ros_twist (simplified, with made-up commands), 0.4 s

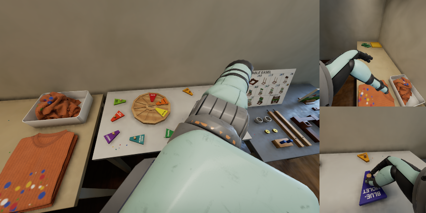R 91 -677 37, 67 30 -68, 40 -91 0, 3, tips 13 27 105, 13 49 106, 5 37 59. L 463 237 559, 59 -52 -61, -63 -77 5, 81, tips 13 10 103, 18 -89 104, 3 -89 105. Base. Head -54 50. Camera 60 -65 633, 34 -52 -78, -81 -58 4

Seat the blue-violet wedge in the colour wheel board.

right_twist: {linear: {x: 0.091, y: 0.073, z: 0.102}, angular: {x: 0.00, y: 0.02, z: -0.56}}
right_gripper: {position: 0.000}
right_thumb: {thumb_x: 0.000, thumb_y: 0.000, thumb_z: 0.000}
right_index: {index_x: 0.000, index_y: 0.000, index_z: 0.000}
right_middle: {middle_x: 0.000, middle_y: 0.000, middle_z: -0.008}
left_twist: {linear: {x: 0.000, y: 0.001, z: 0.000}, angular: {x: 0.00, y: 0.00, z: 0.00}}
left_gripper: {position: 0.081}
left_thumb: {thumb_x: 0.000, thumb_y: 0.000, thumb_z: 0.000}
left_index: {index_x: 0.000, index_y: 0.000, index_z: 0.000}
left_middle: {middle_x: 0.000, middle_y: 0.000, middle_z: 0.000}
cmd_vel: {linear: {x: 0.000, y: 0.000}, angular: {z: 0.000}}
head: {pan: 0.00, tilt: 0.00}
